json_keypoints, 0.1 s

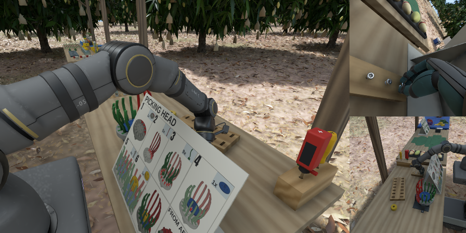R 502 54 40, -7 4 -100, -48 -88 0, 5, tips 12 31 105, 20 49 106, 6 49 106. Base. Camera 210 -277 479, 43 78 -46, 87 -49 0
{"arm": {"points": [510.3, 49.1, 159.5, 507.5, 64.6, 39.8, 495.5, 42.5, 39.9], "thumb": [12.4, 31.3, 105.1], "index": [20.1, 49.2, 105.8], "middle": [5.6, 49.0, 105.9]}, "base": [0.0, 0.0, 0.000]}

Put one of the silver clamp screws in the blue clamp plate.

{"arm": {"points": [509.7, 49.7, 174.7, 506.4, 64.1, 55.1, 495.5, 44.2, 55.2], "thumb": [12.5, 33.2, 104.0], "index": [19.8, 49.0, 105.4], "middle": [5.5, 48.9, 105.5]}, "base": [0.0, 0.2, 0.000]}
